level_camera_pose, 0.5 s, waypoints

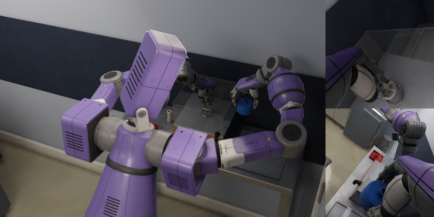R 237 1071 1239, 0 100 0, -91 0 41, 52, tips 15 12 124, 24 79 126, 6 79 125, -10 43 56. L 104 1185 1403, 0 100 0, -86 0 -50, 9, tips 14 -34 124, 24 -58 125, 6 -58 125, -10 -43 56. Base. Camera 1380, -5 65 76, 100 7 0
R559768560500600500409500541052t500500500i500500500m500500500r500500500 L526796601500600500414500450009t500500500i500500500m500500500r500500500 B500500500

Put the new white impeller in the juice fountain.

R559768560500600500409500541037t501526496i499489499m500486496 L526798601500600500414500450000t502487496i499507497m500506498
